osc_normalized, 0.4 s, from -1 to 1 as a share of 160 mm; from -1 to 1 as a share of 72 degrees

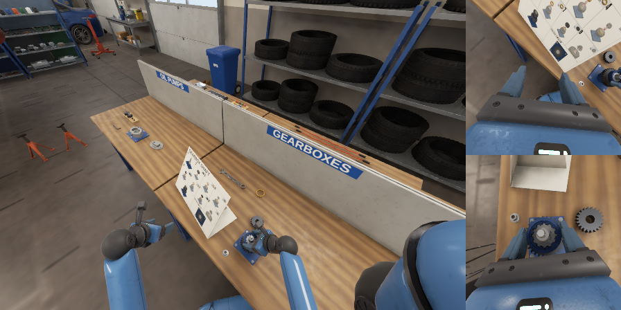R 376 -140 100, 45 44 -78, 71 -71 1, 65. L 429 219 276, 54 -19 -82, -33 -94 0, 68. Base. Camera 110 -13 947, 69 -11 -71, -16 -99 0

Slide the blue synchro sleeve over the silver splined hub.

[-0.002, 0.000, 0.013, 0.007, 0.000, 0.000, -0.18, 0.000, 0.000, 0.000, 0.000, 0.000, 0.000, -0.44, 0.000, 0.000, 0.000]
